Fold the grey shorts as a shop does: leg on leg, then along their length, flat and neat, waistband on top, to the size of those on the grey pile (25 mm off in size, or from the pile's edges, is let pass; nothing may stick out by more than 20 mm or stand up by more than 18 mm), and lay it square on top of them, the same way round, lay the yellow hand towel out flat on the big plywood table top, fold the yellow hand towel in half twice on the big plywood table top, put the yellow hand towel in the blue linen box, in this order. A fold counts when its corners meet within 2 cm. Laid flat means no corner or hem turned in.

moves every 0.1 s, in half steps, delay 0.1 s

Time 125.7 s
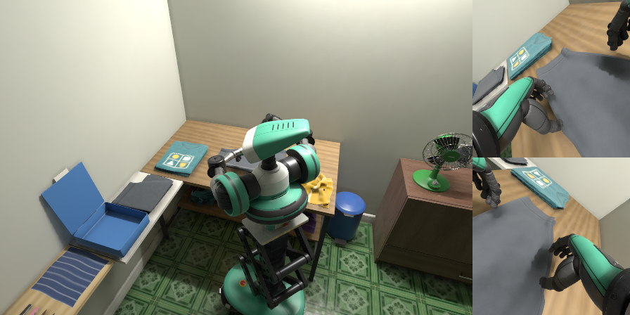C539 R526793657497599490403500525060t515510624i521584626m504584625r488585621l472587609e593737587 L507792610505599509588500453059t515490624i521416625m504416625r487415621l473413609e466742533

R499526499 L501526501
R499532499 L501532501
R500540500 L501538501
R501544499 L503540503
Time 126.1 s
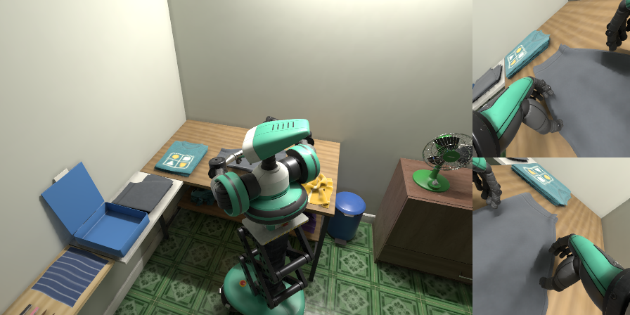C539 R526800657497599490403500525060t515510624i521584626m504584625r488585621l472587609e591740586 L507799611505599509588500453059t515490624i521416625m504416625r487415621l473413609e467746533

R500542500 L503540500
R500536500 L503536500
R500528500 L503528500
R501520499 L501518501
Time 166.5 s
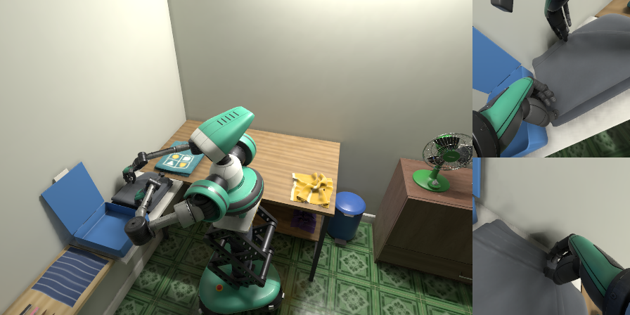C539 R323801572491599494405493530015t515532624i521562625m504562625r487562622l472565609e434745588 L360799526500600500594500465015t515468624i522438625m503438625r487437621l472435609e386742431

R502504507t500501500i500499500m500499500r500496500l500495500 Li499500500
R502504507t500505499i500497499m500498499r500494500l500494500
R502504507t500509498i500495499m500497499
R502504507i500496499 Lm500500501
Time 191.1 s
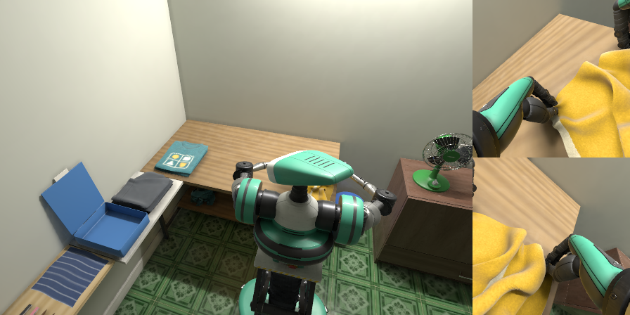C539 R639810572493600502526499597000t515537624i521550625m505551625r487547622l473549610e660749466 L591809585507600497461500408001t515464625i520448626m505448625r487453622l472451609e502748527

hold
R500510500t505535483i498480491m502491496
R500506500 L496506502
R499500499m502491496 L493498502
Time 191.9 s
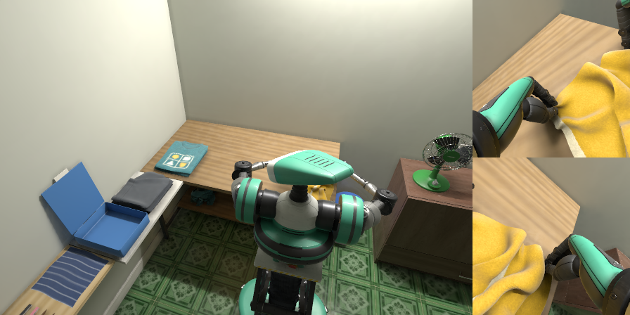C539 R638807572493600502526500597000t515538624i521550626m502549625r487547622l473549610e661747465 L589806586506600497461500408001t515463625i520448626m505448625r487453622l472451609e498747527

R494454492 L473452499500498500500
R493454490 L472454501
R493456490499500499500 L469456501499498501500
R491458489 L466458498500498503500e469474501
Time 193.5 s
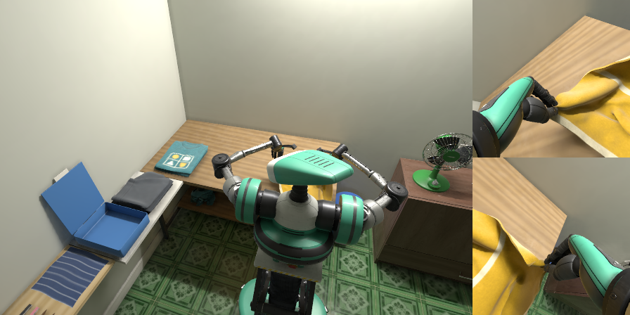C539 R629772560499600500530500595000t515538625i521550625m503549625r487547622l473549610e666734462 L557771582501600500469500405000t514463625i520447626m505448625r487453622l472451609e470732523

R488460483499500499500 L463458493
R487460485 L462460494
R485458486 L463458495
R485458486 L463458495
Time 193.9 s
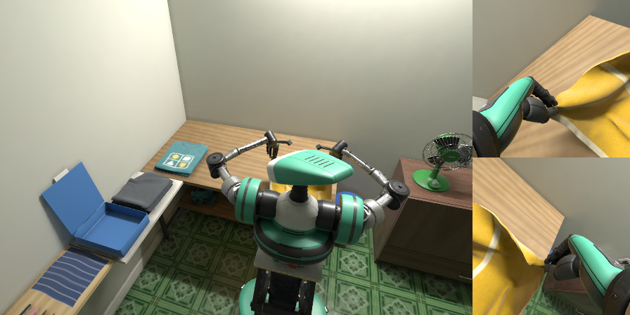C539 R627764556500600500530500595000t515538625i521550625m503549625r487547622l473549610e666731462 L549762581500600500470500405000t514463625i520447626m505448625r487453622l472451609e464729521

R487458485 L463458493
R490458485 L463458493
R487458485e501478499 L463460493
R487460485 L464458494
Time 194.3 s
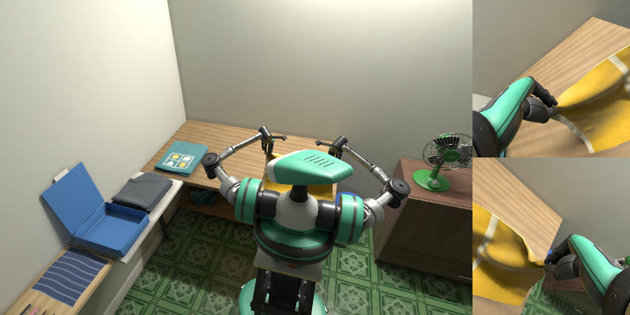C539 R624755553500600500530501595000t515538625i521550625m503549625r487547622l473549610e666728462 L541754580500600500470500405000t514463625i520448626m505448625r487453622l472451609e459726517

R488458486 L464458494
R487458485 L463458493
R488460486 L466460492
R490466488 L471466492
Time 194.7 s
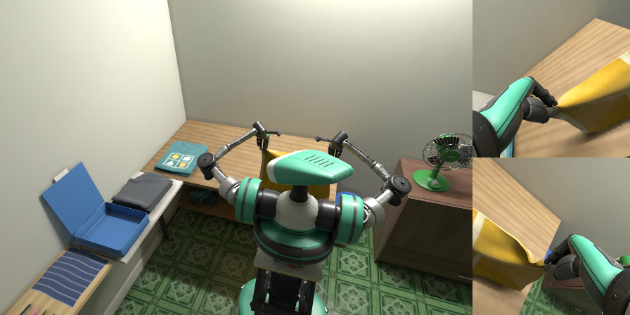C539 R621746550500600500530501595000t515538625i521550625m503549625r487547622l473549610e666724463 L534745578500600500470500405000t514463625i520448626m505448625r487453622l472451609e454724514

R493472490 L479474493
R496480493 L484480496
R497488497 L490486499
R499494499
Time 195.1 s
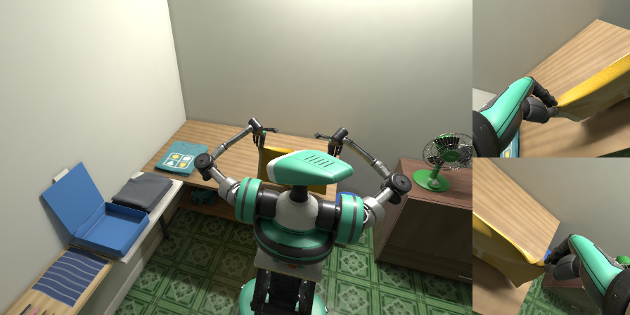C539 R620741548500600499530501595000t515538625i521550625m503549625r487547622l473549610e665723464 L529740577500600500470500405000t514463625i520448626m505448625r487453622l472451609e453723513

L497498500
hold
hold
hold
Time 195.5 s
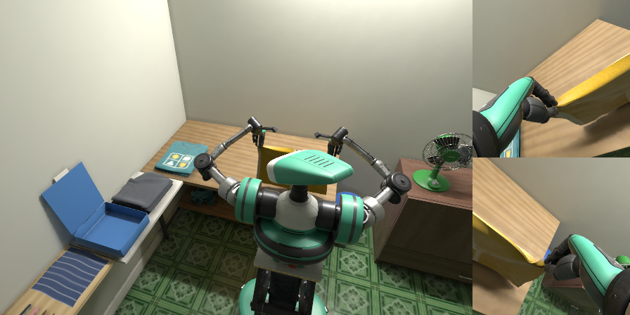C539 R620741548500600499530501595000t515538625i521550625m503549625r487547622l473549610e665722464 L529740577500600500470500405000t514463625i520448626m505448625r487453622l472451609e453723513

hold
hold
hold
hold
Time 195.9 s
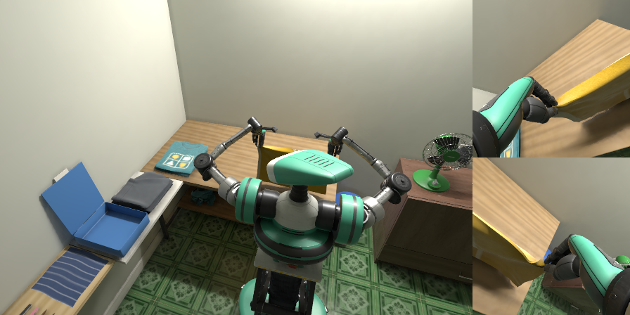C539 R620741548500600499530501595000t515538625i521550625m503549625r487547622l473549610e665722464 L529740577500600500470500405000t514463625i520448626m505448625r487453622l472451609e453723513

hold
hold
hold
hold
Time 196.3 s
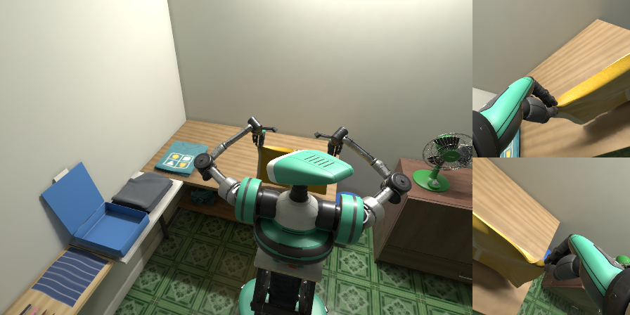C539 R620741548500600499530501595000t515538625i521550626m503549625r487547622l473549610e665722464 L529740577500600500470500405000t514463625i520448626m505448625r487453622l472451609e453723513

hold
hold
hold
hold
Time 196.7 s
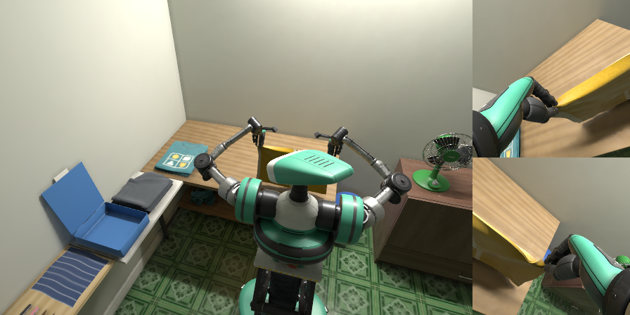C539 R620741548500600499530501595000t515538625i521550626m503549625r487547622l473549610e665722464 L529740577500600500470500405000t514463625i520448626m505448625r487453622l472451609e453723513

hold
hold
hold
hold
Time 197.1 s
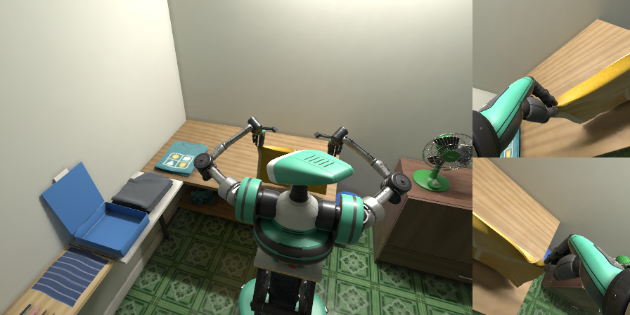C539 R620741548500600499530501595000t515538625i521550626m504549625r487547622l473549610e665722464 L529740577500600500470500405000t514463625i520448626m505448625r487453622l472451609e453723513

hold
hold
hold
hold
R500500494 L498500496
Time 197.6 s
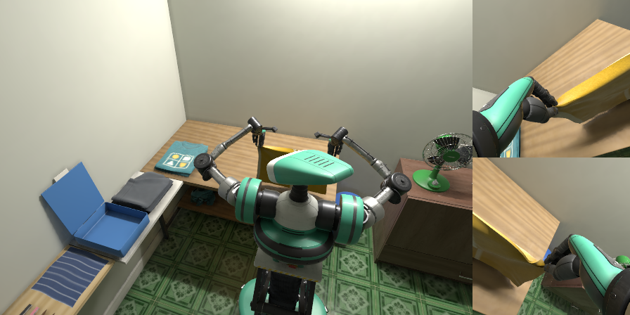C539 R620741548500600499530501595000t515538625i521550626m504549625r487547622l473549610e665722464 L529740577500600500470500405000t514463625i520448626m505448625r487453622l472451609e453723513

R497502489 L497500489
R494502480 L494502480
R492502473 L491502475
R489502468 L489502468e481492482
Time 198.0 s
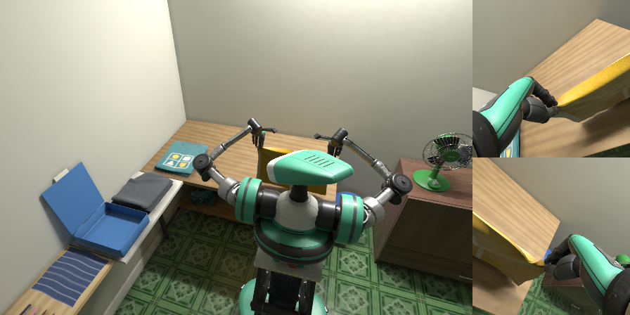C539 R619741545500600499530501595000t515538625i521550626m504549625r487547622l473549610e667723462 L528740573500600500470500405000t514463625i520448626m505448625r487453622l472451609e451723511

R486504465 L489504465e478494479
R486504462500502500500 L489504462
R486504459 L488504461
R485504461 L488502461
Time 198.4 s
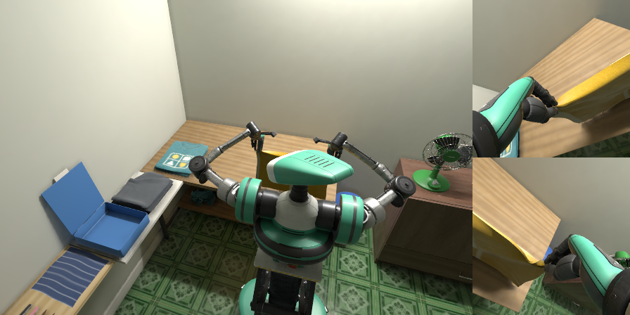C539 R616742537500600500531500595000t515538625i521550626m504549625r487547622l473549610e669724459 L526741565500600500470500405000t514463625i520448626m505448625r487453622l472451609e446723506

R486504462e509498484 L488504464
R488504466e508496486 L489504468
R491504472e505496489 L492502473
R491500480500500500500 L494500480
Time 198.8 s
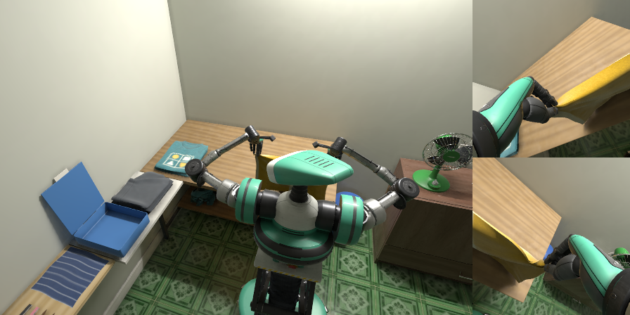C539 R613743530500600500531500595000t515538625i521550626m504549625r487547622l473549610e670723456 L524742559500600500470500405000t514463625i520448626m505448625r487453622l472451609e442723502

R494500486 L495502485
R498500493
hold
R502504504 L502504504
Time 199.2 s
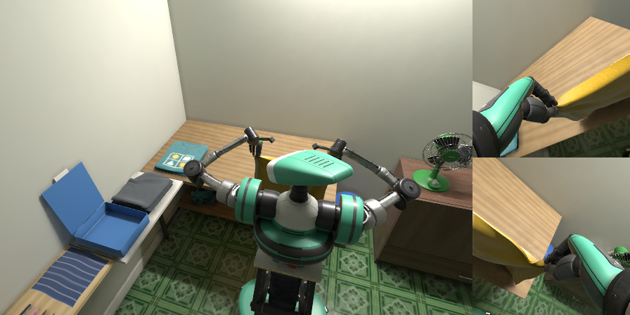C539 R613744528500600500531500595000t515538625i521550626m504549625r487547622l473549610e671723455 L523742557500600500470500405000t514463625i520448626m505448625r487453622l472451609e441723501

R503510508 L503510508
R505516513 L505518513
R506522517 L506522517
R509528522 L508528521501500501500
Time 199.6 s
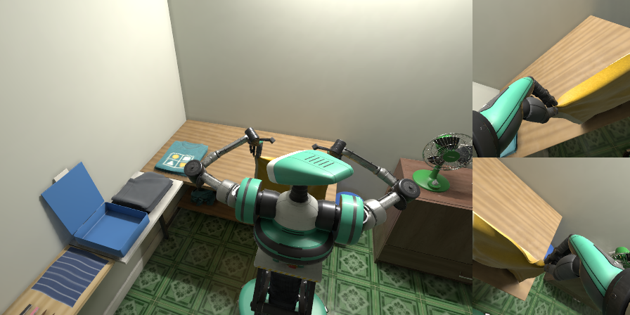C539 R613747530500600500531500595000t515538625i521550626m504549625r487547622l473549610e670725455 L524746559500600500470500405000t514463625i520448626m505448625r487453622l472451609e442724502

R511532527 L508532527
R511534529 L508534529
R511534529 L509532531
R511532529 L509532531
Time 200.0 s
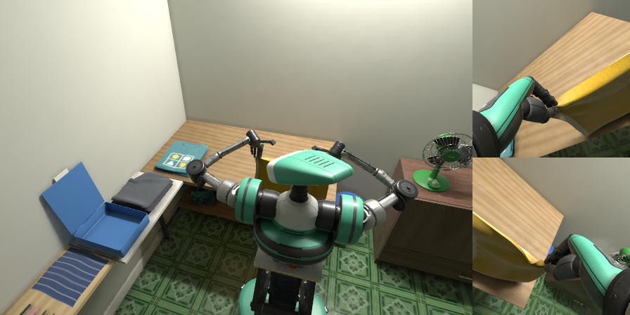C539 R615753536500600499531501595000t515538625i521550626m504549625r487547622l473549610e670727456 L526752564499600500470500405000t514463625i520448626m505448625r487453622l472451609e444726504

R509530531 L511530529
R511530532 L511530532
R514530532 L511530532
R514530532 L511530532e515502514
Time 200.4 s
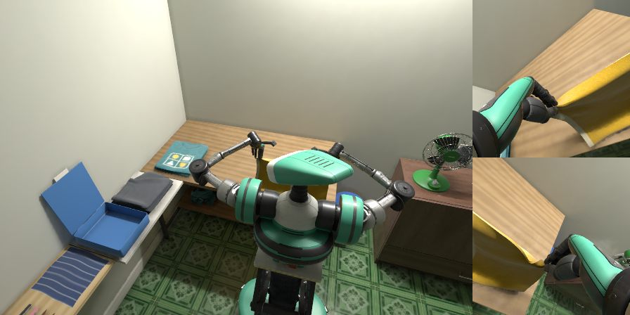C539 R618761543500600499531501595000t515538625i521550626m504549625r487547622l473549610e669731459 L528759572500600500470500405000t514463625i520448626m505448625r487453622l472451609e447728508

R511528532 L511530532
R511528532 L509528534
R512530534 L509530534
R512528534 L511528535
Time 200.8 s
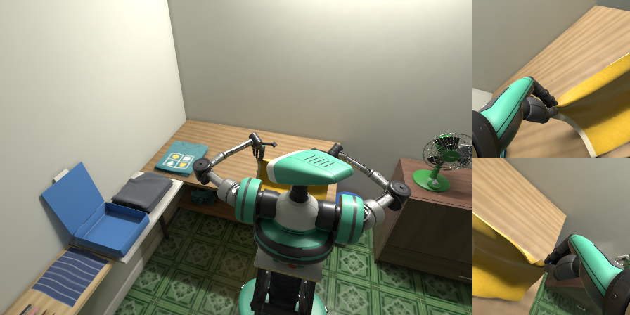C539 R620766550500600499531501595000t515538625i521550626m504549625r487547622l473549610e667732461 L530765579499600500469500405000t514463625i520448626m505448625r487453622l472451609e450729510

R512528534 L511530532
R512528534e492504512 L511530532
R512530531 L511528532
R512528531 L511528532
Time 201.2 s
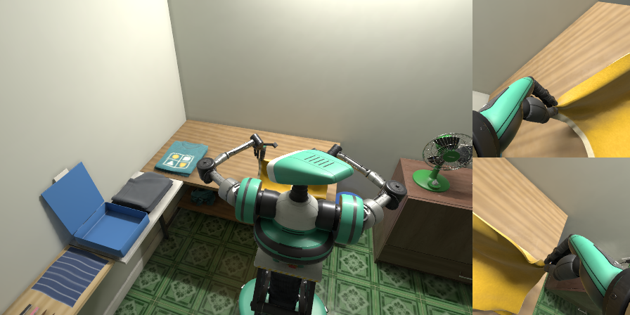C539 R623773558500600500531501595000t515538625i521550626m504549625r487547622l473549610e665735464 L533772587499600500470499405000t514463625i520448626m505448625r487453622l472451609e455732515

R512530531 L511530532
R512530531 L509530534
R511532532 L508532532
R512530531 L509532531
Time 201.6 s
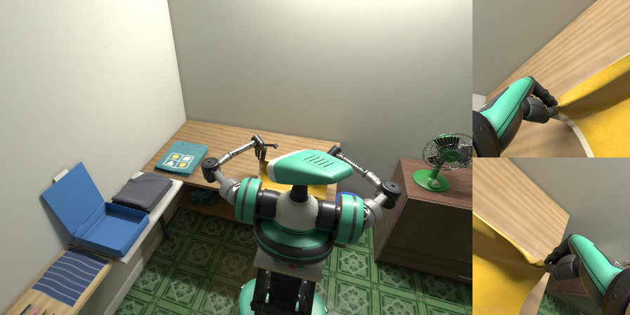C539 R625780565500600499531501595000t515538625i521550626m504549625r487547622l473549610e662737468 L535779594500600500469499405000t514463625i520448626m505448625r487453622l472451609e460734518

R512530531 L509530531
R512532531501500499500 L509532531
R511532529 L511532529
R511532529 L509532531
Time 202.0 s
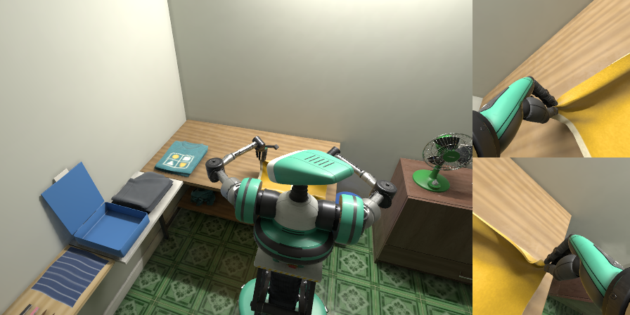C539 R627787572500600500531500595000t515538625i521550626m504549625r487547622l473549610e658740471 L537786601500600500470499405000t514463625i520448626m505448625r487453622l472451609e466737521

R512532531 L509530531e527508512
R512532531 L509532531e527506512
R512530531 L509530531
R511530532 L509530531
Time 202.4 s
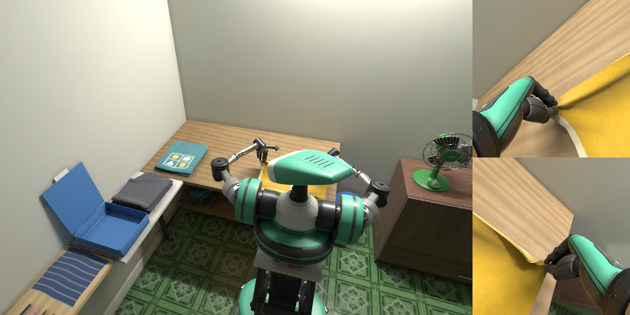C539 R629794578500600500531500595000t515538625i521550626m504549625r487547622l473549610e654743475 L539793607500600500469499405000t514463625i520448626m505448625r487453622l472451609e472739523

R511530532e475502520 L509530531
R512530531 L509532531
R514528532 L511530532
R512528534 L509528534
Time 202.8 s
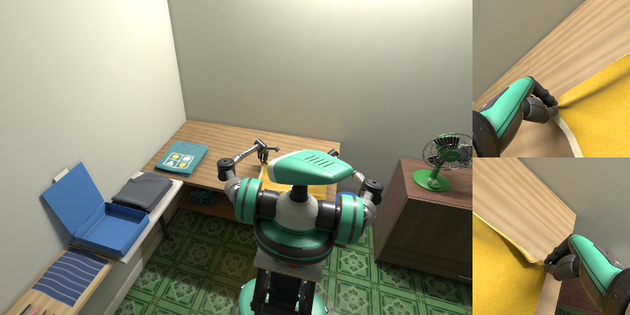C539 R631800585500600500531500595000t515538625i521550626m504549625r487547622l473549610e649744479 L541799613500600499469499405000t514463625i520448626m505448625r487453622l472451609e478741525

R512526534 L509526534
R511522529 L508524529
R511518524 L508518524
R508512518 L506512520
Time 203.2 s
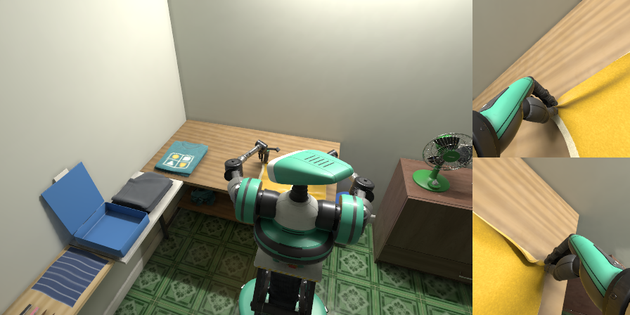C539 R634806592500600500531500595000t515538625i521550626m504549625r487547622l473549610e639746485 L544805621500600499469499405000t514463625i520448626m505448625r487453622l472451609e490744527

R505508513 L503508514
R503504506 L502504507
hold
hold
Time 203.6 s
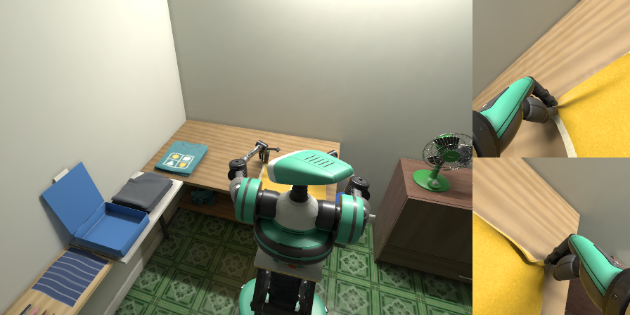C539 R634807594500600500531500595000t515538625i521550626m504549625r487547622l473549610e636746486 L544806623500600500470500405000t514463625i520448626m505448625r487453622l472451609e494745527

hold
R501502501 L500502500
R500506503 L499506501
R500508503 L500510503
R502510504 L500510503
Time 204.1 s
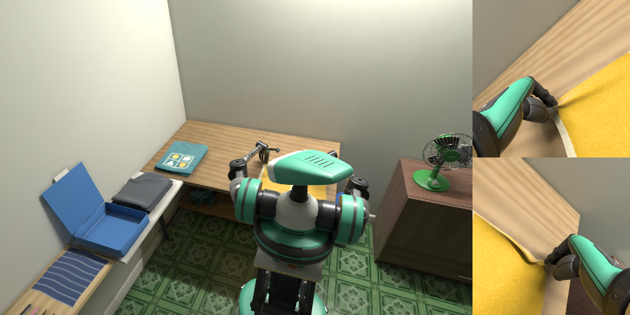C539 R634808594500600500531500595000t515538625i521550626m504549625r487547622l473549610e635746487 L544807623500600500470500405000t514463625i520448626m505448625r487453622l472451609e495745527

R502510504 L500510503
R502510504500498500500 L500510503
R502508504 L500508503
R500504503
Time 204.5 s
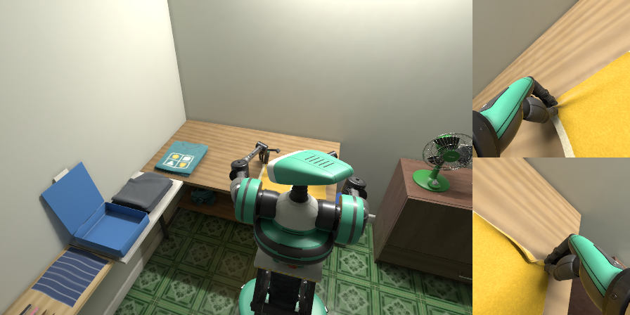C539 R634810595500600500530500595000t515538625i521550625m504549625r487547622l473549610e632747488 L544809623500600500470500405000t514463625i520448626m505448626r487453622l472451609e497746527

hold
L501504501
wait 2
Rt504535482i497480490 Lr500499500
R501504501t503523490i499491496m501499498r500507501l499505500 L500504503t504475489i499512495m500502497r500493501l498494501
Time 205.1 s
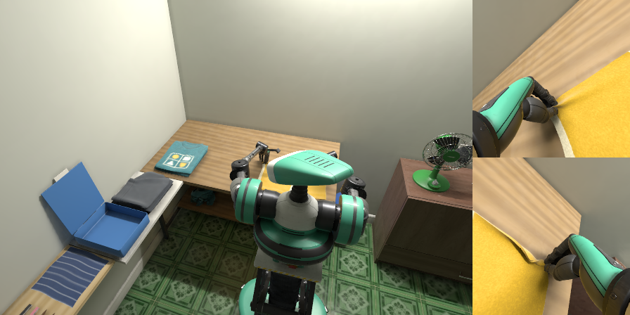C539 R634810595500600500530500595000t515538625i522550625m504549625r487547622l473549610e632747488 L545809624500600500470500405000t514463625i520448626m505448626r487453622l472451609e497746527

R503504506t500500497i499509500m500514500r499516501l497519501 L500504506t502498497i501493499m499489499r498480502l498484502
R502504507t499483500i500522500m500526502r499524500l499522501 L503504508t501516500i501481500m499480501r500476500l499478501
R502502507t500479500i499521500m500521500r501516499l501519499 L503502508t501520500i501481500m500484500r501484500l502479499
R502500507t500479501i499519499m500513499l502510499 L504500507501500499500t500519501i500480499m500486500r502492498
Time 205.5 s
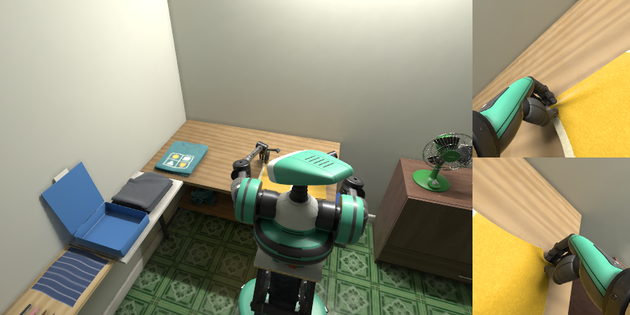C539 R635810596500600500530500595028t515527624i522568626m504571627r487569622l471571610e630746489 L545809625500600500470500405027t515474624i521433626m504431626r487430623l471429610e500746527

R502498507t500485500i499507500m500503499r501506499l501506499 L503500506t500511500i500486498m500490499r501495499
R502500507i500501500r500505500 L502500504t500504500i500490498m500494500
R500500508 L503500506i500496499m500498500
R502500507 L503500506i500504501m500503500
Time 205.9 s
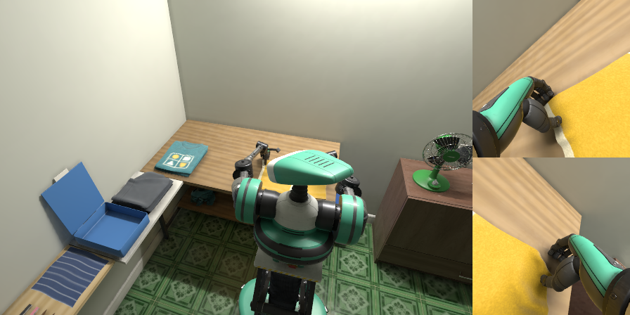C539 R635810598500600500530500595047t515513624i521575626m504575626r488575622l472577609e624745491 L545809626500600500470500405048t515484624i521419624m504422625r488426622l473423609e503746527

Rt501501500 L503500506t500499500i500506502
R500502500t501503500 L502500507t500498500
Rt501504500 L502500507
Rt500505501 Lt500498500i500501500r500501500l500501500
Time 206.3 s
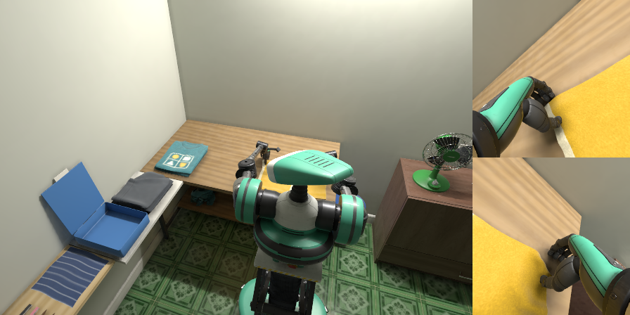C539 R635810598500600500530500595046t515514624i521574626m504574626r488575622l472577609e622745492 L546809628500600500470500405043t515483624i521425626m504425625r488425622l473423609e508745527

Rt500505501 Lt500491499i500505499m500502500r500505500l500505500
Rt500505501 L501500501t501485498i500508499m500504500
Rt500504500 Lr500504500l500504500
Rt500504500 L501500501t500493499m500503500r500504500l500504500
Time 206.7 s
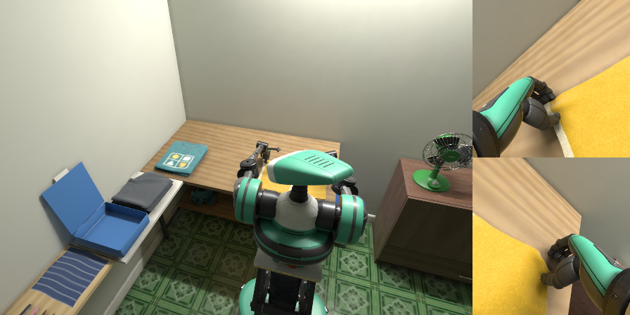C539 R635810598500600500530500595041t515518625i521574626m504574626r488575622l472577609e622745492 L546809628500600500470500405026t516471623i521432625m504428625r488430622l473428609e509745527

Rt500503499 Lt500499500i500502500m500503500r500505500l500505500
Lt500502501i500501500
Re473494508 Lt500503501m500502500r500503500l500503500
R500498503e478492506 L500496500r500503500l500502500e500498500
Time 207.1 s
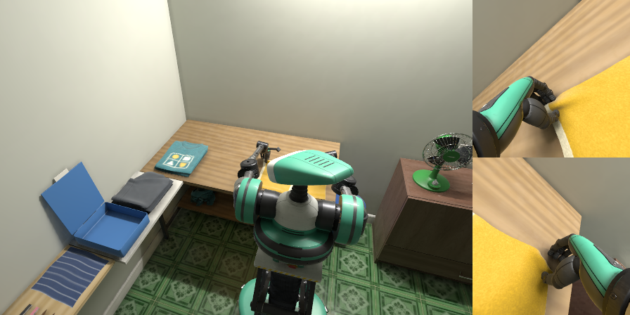C539 R635810598500600500530500595039t515521624i521574626m504574626r488575622l472577609e620744492 L546809628500600501470501405023t516471623i521433625m504431625r488435622l473433609e510745527

R499488501e506496503 L500488500l500502500
R501480501e530500495 L499480499t499502500
R501468501t500499501e538494492 L500466497
R501460499e542492490 L498460493t500503501i500497501m500498501r500495500l500495500
